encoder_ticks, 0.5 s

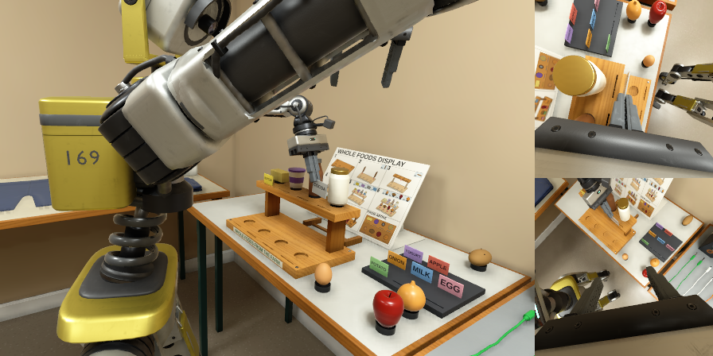R joints 127 41 -84 105 -52 80 -2, 363 -51 498, 13 48 -86, 97 -26 0, 76. L joints 96 75 -95 112 -76 71 -35, 416 273 244, 14 -36 -92, -94 -35 -1, 1. Torso joints 451. Base. Camera 88 -593 462, 21 95 -24, 98 -21 3
3489,2510,1096,3239,1455,2958,2022,76,3145,2906,968,3328,1185,2859,1654,1,451,0,0,2048

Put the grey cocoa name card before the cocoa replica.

3489,2510,1096,3239,1454,2958,2022,76,3101,3031,977,3239,1212,2905,1437,0,451,0,0,2048
